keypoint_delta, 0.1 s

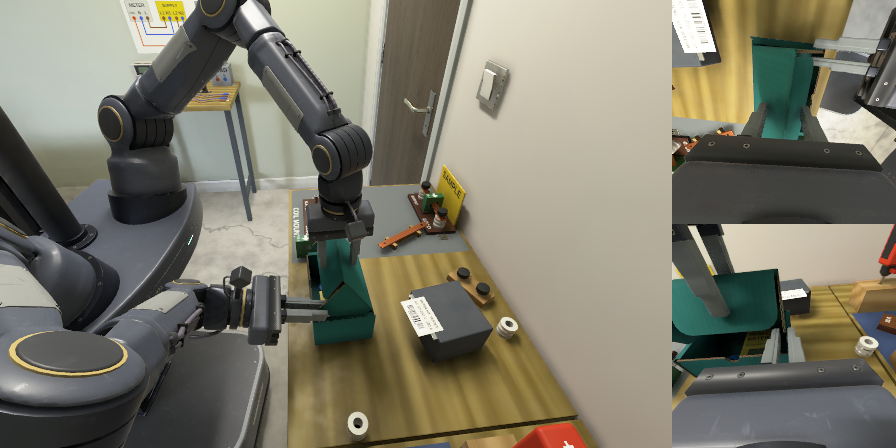R -23 479 329, 95 26 15, 15 0 -99, 10. L 11 433 412, 0 100 0, -99 -1 -16, 47. Base. Camera 579, 1 64 77, 100 -1 0

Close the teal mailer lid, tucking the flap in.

R480494495 L500501500504500501495500500 B500500500
